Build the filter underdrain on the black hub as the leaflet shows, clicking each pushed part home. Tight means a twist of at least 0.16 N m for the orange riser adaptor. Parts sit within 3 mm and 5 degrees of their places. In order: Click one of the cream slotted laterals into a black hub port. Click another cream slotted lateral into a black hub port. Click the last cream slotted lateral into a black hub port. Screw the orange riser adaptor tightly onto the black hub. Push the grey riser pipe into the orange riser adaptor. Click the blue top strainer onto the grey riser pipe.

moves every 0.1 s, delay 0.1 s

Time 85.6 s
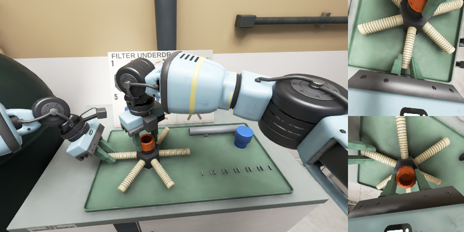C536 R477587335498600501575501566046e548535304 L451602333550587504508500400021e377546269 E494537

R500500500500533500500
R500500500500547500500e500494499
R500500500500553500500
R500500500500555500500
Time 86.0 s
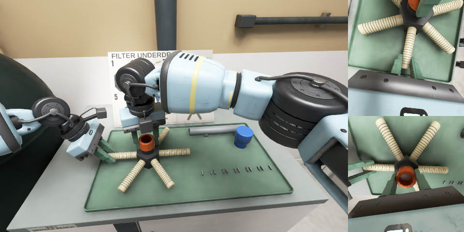C536 R477587335499600501597501525046e548534304 L451602333550587504508500400021e377546269 E494537

R500500500500555500500
R500500500500554500500
R500500499500554500500
R500500499500555500500
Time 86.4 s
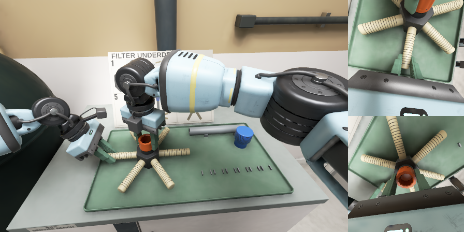C536 R477587335499600501583501445046e548532304 L451602333550587504508500400021e377546269 E494537

R500500499500555501500e500493499 Le500501500
R500500499500555501500
R500500499500555500500
R500500499500555500500
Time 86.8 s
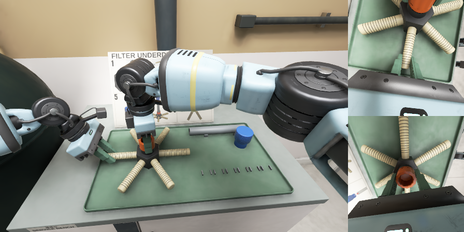C536 R477587335499600501515501401046e548530303 L451602333550587504508500400021e377546269 E494537

R500500499500555501500
R500500500500555501500
R499500500500554500500e499492497
R499500500500555500500
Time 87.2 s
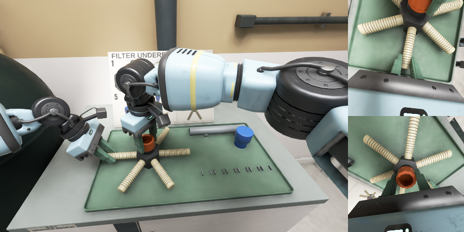C536 R477588335499600501436500423046e548529303 L451602333550587504507500400021e377546269 E494537

R499500500500555500500
R500500500500555501500
R500500500501555501500
R499500500500554500500
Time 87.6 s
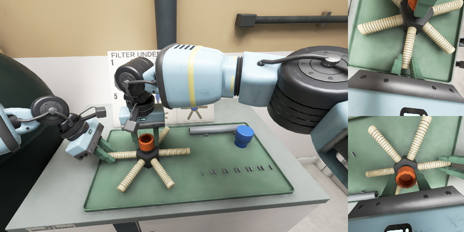C536 R477587334498600500400499496046e547525302 L451601332550587504507500400021e377546269 E494537

R499500500500555500500
R499500500500555500500e497489496
R500500500500554500500
R500500500500552500500
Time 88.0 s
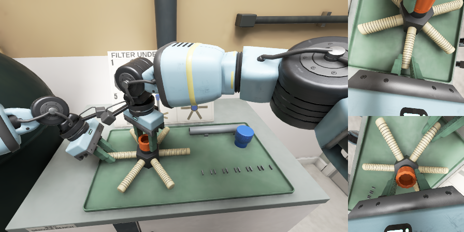C536 R477587335498600500430499572046e546522301 L451601333550587504507500400021e377546269 E494537

R500500500500543500500
R500500500500531500500
R500500500500517500500
hold
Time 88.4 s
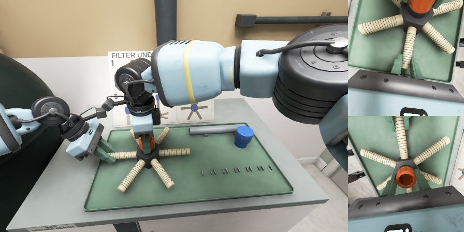C536 R477587335498600501488499599046e545519300 L451601333550587504507500400021e377546269 E494537

hold
R500499500500500500510
R500499500500499500500
R500499500501493500500
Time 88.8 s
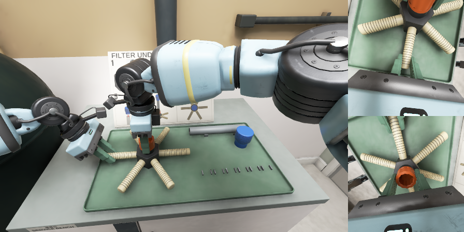C536 R477587335498600501493499600052e545519300 L451601333550587504507500400021e377546269 E494537

R500499500501485500500
R500500500500470500500
R501501500500456500500
R501500499500450500500
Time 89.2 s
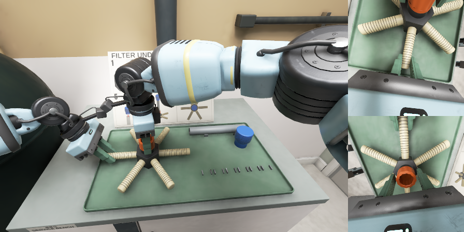C536 R477587335498600501468498595056e546520300 L451601333550587504508500400021e377546269 E494537

R501500499500449499500
R500500500500449499500
R500500500500449500500
R501500500500448500500
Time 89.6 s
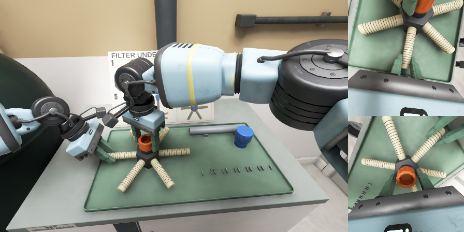C536 R477587335499600501411499545056e547523301 L451601333550587504508500400021e377546269 E494537

R501501500500448500500
R500500500500449500500
R500500500500449500500e502502500
R501500500500449500500
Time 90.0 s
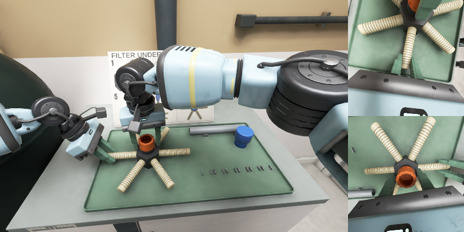C536 R477587335499600500405499468056e548527302 L451601333550587504507500400021e377546269 E494537

R501500501500448500500
R500501501500448500500
R500500500500450500500
R500500500500459500500
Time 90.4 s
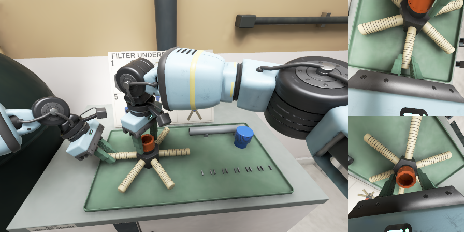C536 R477587335499600500456500410056e548529303 L451602333550587504507500400021e377546269 E494537

R500500500500470500500
R500500501500483500500
hold
hold
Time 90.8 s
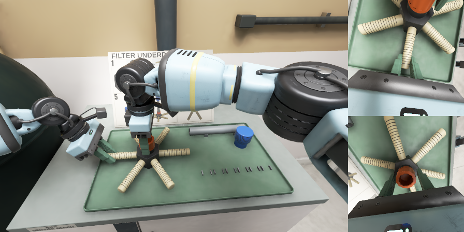C536 R477587335499600501502501400056e548530303 L451602333550587504508500400021e377546269 E494537

R500500499
hold
R500500500500500500485
hold
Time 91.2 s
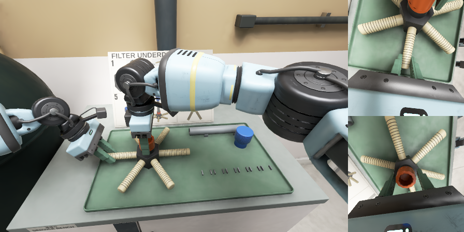C536 R477587335499600501502501400056e548530303 L451602333550587504508500400021e377546269 E494537

R500501500500501500500
R500501500500508500500
R500501500500517500500
R500501500500534500500
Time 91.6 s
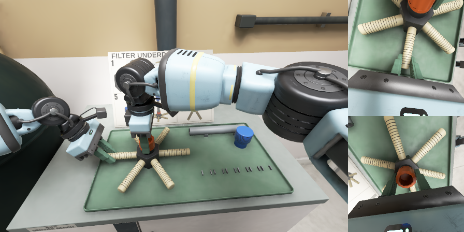C536 R477587335499600500497500400046e548530303 L451602333550587504508500400021e377546269 E494537

R500501500500550500500
R500501499500556500500e500492498
R500501499500557500500
R500501500500557500500
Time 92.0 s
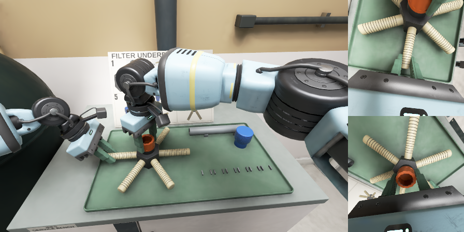C536 R477588335499600500436500424046e548529303 L451602333550587504508500400021e377546269 E494537

R500501500500558500500
R500501500500558500500
R500501500500557500500e499491497
R500501500500555500500
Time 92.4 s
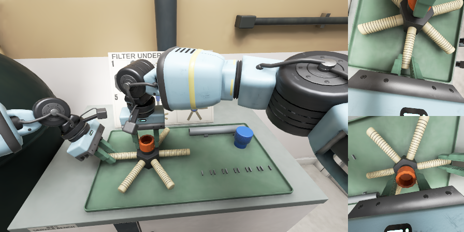C536 R477588335498600500400498501046e548526303 L451602333550587504508500400021e377546270 E494537

R500501500500552500500
R500501500500545500500
R500501500500538500500
R500501500500531500500
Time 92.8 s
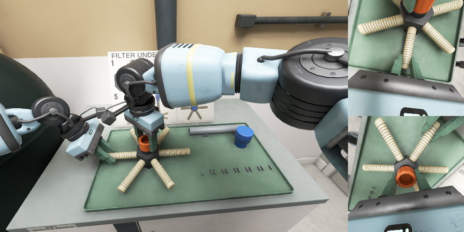C536 R477587335498600501429498571046e547522301 L451601333550587504508500400021e377546269 E494537

R500501500500524500500
R500500500500514500500
hold
hold
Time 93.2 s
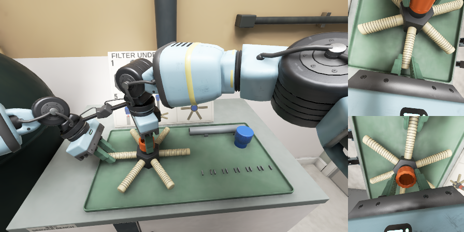C536 R477587335498600501458498591046e546521301 L451602333550587504507500400021e377546269 E494537

R500500500500501500512 L500500500500500500540
L500500500500500500540
L500500500500500500540
R500498500500499500500 L500500500500500500531
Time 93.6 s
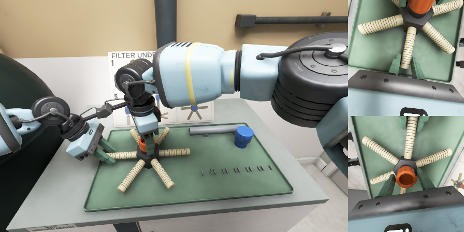C536 R477588335498600501459499591058e546521301 L451602333550587504507500400035e377546269 E494537

R500494500500495500500
R500489500500488500500 L500499500
R501480500500477499500 L500496500
R504475502500467498488 L500493500
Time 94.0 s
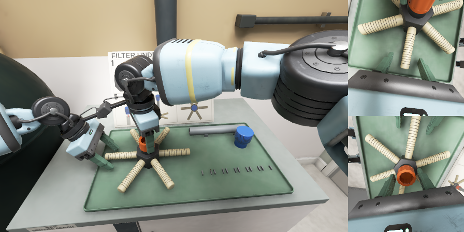C536 R477585335498600501451499587058e546520300 L451601333550587504507500400066e377546269 E494537

R517482509502460499500 L500486499
R531494517504458499500 L502480500500500499500
R539501522505457499500 L507478501500500495500
R539504523505456499500e538502502 L512480501500500491500
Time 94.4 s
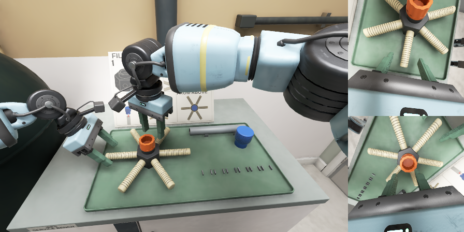C536 R484578339500600504411498546046e553519301 L452595333550586504507500400066e377544269 E494537

R539505523506456500500 L514485501501500488500
R540504523506456500500 L516491502501500487500
R540506522506456501500 L517493502501500487500
R538507522505456502500 L516493502501500487500
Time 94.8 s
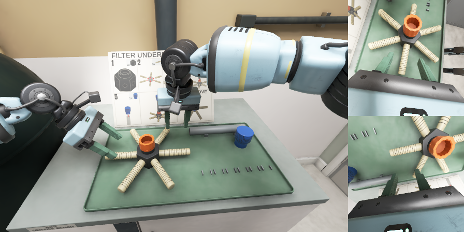C536 R502579349495599512402497481046e570521302 L457589333564577505507500400066e377546269 E494537

R536509520505457503500 L515493501501500487500
R533509519504458505500e533526497 L515493502501500488500
R532510517503460505500e527527497 L514493501501500489500e501508500
R531511516503462505500e520529497 L513494501501500489500
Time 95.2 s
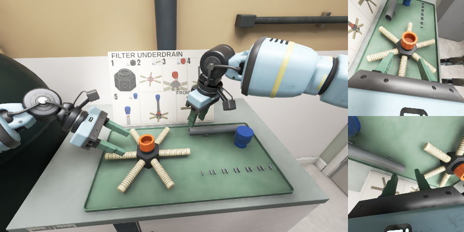C536 R518582358481597513434497425046e587530301 L464585334577563506507500400066e377551268 E494537

R530511515503462506500e512526499 L512494501501500490500
R530512514502462506500e504521501 L511495501500500491500
R525507512502469505500 L508494501501500493500
R517507507502479503500 L505499500500500495500
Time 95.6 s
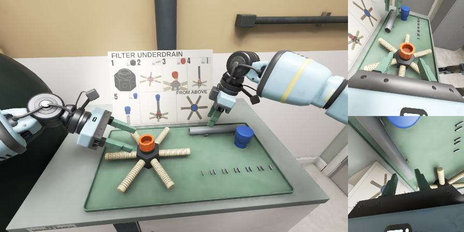C536 R532587365469595503486498401046e592540300 L470582334586551507508500400066e377555268 E494537

R508501504502488502500
L501500500
hold
hold
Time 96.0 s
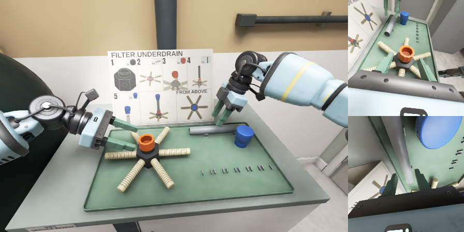C536 R537588367465594498507500400046e592542300 L471581334588547507508500400066e377556268 E494537

hold
R500507500 L505502500
R500515500500499500500 L511504500
R501523500 L517507500
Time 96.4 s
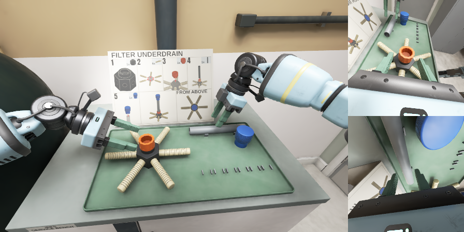C536 R537590367466594498507500400046e592543300 L473582334588547507508500400066e378556269 E494537

R500525500 L519508501
R500522499 L517508501
R500516500 L512506501
R500509500 L506503500
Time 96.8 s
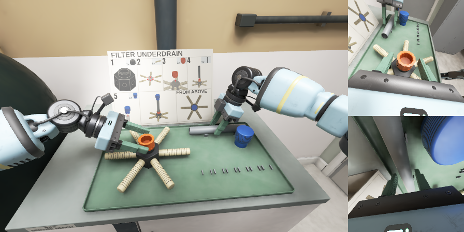C536 R536600367465594498508500400046e592548300 L480585335588547506508500400066e381558272 E494537

hold
hold
R500500500500500500476 L500500500500500500477
hold
hold
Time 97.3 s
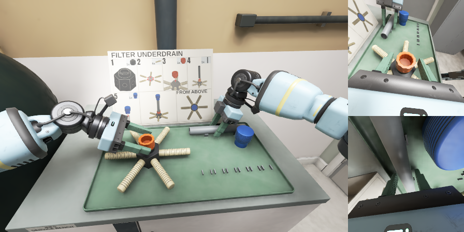C536 R536601367466594498508500400041e592549300 L481586335588547507508500400065e382558273 E494537

hold
hold
hold
R500493500
R500484500500499499500
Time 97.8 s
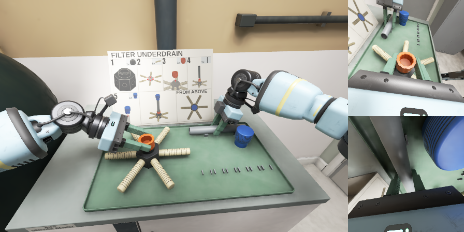C536 R536601367466594498508500400031e592549300 L481586335588547507508499400045e382558273 E494537

R497471499504496499500
R493462498509491498500
R488462496517484497500
R483468493523477495500
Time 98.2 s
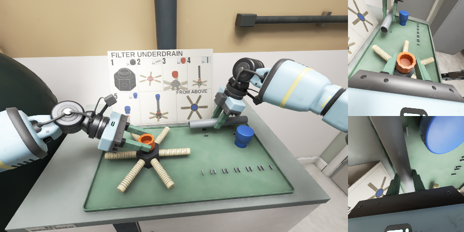C536 R535590367467595502515507401031e593543299 L481585335588547506508499400045e382558272 E494537

R481471492526474494500
R479472492527474495500
R477474492526474495500
R477476492526474495500e509489494
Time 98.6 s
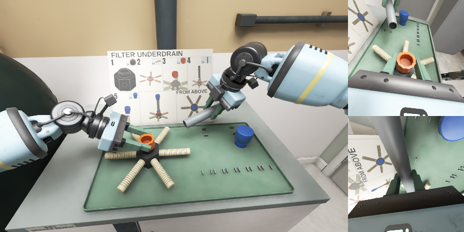C536 R527576363470591527551539423031e600537296 L481586335588547506508499400045e382558273 E494537

R475478491527474495500
R475480489526474495500
R474482488526474495500
R474481489527475495500
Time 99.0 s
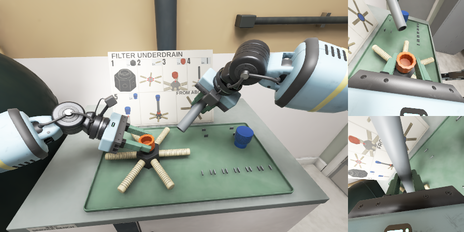C536 R516567359462578549577556470031e603535294 L481586335588547507508499400045e383559273 E494537

R474481488527474495500
R473481487526474494500
R473481487526474494500
R472481486527474495500e501498499
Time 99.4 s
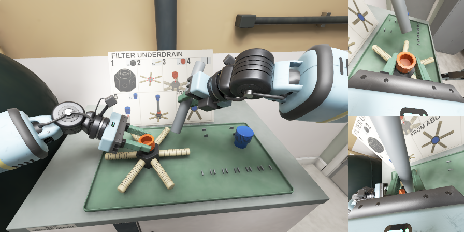C536 R504559353446559560583550525031e606535293 L481586335588547506508499400045e382558273 E494537

R472483484526475495500
R470487482524476495500
R467493481522478496500
R466499480519481496500
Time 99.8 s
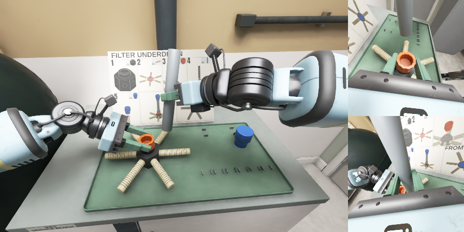C536 R491551346428541556567523570031e605534293 L481586335588547506508499400045e382558273 E494537

R470502481515486497500
R475504484511490498500
R482505489506494499500
R489505493
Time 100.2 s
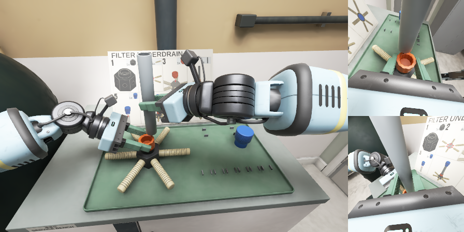C536 R478552338418532547550501587031e599537296 L481586335588547506508499400045e382558273 E494537

R495503497
hold
R500500500
hold
